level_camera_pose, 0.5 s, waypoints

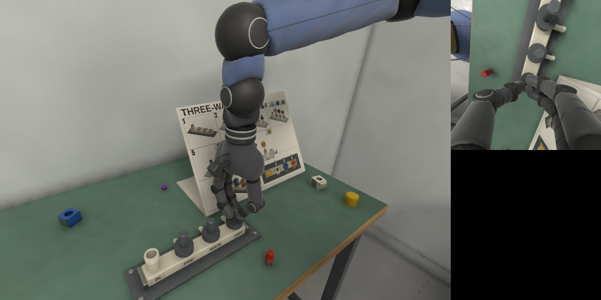R 34 356 404, 0 100 0, -73 0 69, 1, tips 0 -12 176, 15 8 177, -15 14 178. Base. Camera 439, 1 45 89, 100 -2 0
R508589351500600500427500569001t500500500i500500500m500500500 B500500500

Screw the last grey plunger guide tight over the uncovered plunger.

R508589351500600500421500562009t500495500i500505500m500505500
